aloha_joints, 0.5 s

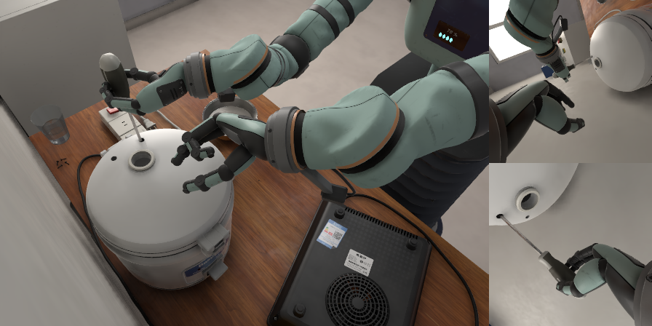R joints 65 15 -11 78 -10 -92 -15, 696 -268 394, 31 -95 -9, 94 32 -9, 23, tips 13 20 105, 20 56 106, 6 56 105. L joints 127 24 -137 47 37 37 18, 723 -46 428, 85 -25 -47, 28 96 0, 15, tips 13 -20 104, 13 -59 105, 5 -37 62. Torso joints 242. Camera 834 185 778, -39 -45 -80, -76 65 1
[2.219, 0.415, -2.396, 0.827, 0.640, 0.647, 0.317, 0.19, 0.013, -0.020, 0.104, 0.013, -0.059, 0.105, 0.005, -0.037, 0.062, 1.138, 0.255, -0.193, 1.361, -0.178, -1.602, -0.270, 0.29, 0.013, 0.020, 0.105, 0.020, 0.056, 0.106, 0.006, 0.056, 0.105, 0.242]

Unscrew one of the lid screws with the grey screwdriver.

[2.217, 0.411, -2.398, 0.819, 0.638, 0.651, 0.321, 0.19, 0.013, -0.020, 0.104, 0.012, -0.059, 0.105, 0.005, -0.037, 0.063, 0.945, 0.427, -0.178, 1.688, 0.145, -1.356, -0.525, 0.11, 0.017, 0.036, 0.100, 0.019, 0.049, 0.104, 0.005, 0.048, 0.102, 0.241]
